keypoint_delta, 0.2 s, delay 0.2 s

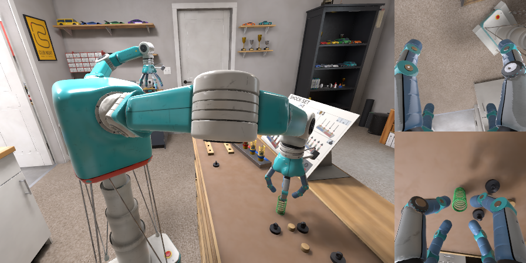R 245 374 432, 0 100 0, -45 0 -89, 42, tips 0 -27 123, 27 0 123, 0 28 123, -27 0 123. L -293 148 1152, -1 100 -1, 61 0 -79, 126, tips 0 73 123, 73 0 123, 0 -73 123, -73 0 123. Base. Camera 1327, -1 37 93, 100 4 0

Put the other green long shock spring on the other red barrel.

R501532501497500495501500503t500500500i500500500m500500500r500500500 L500500500 B500500500
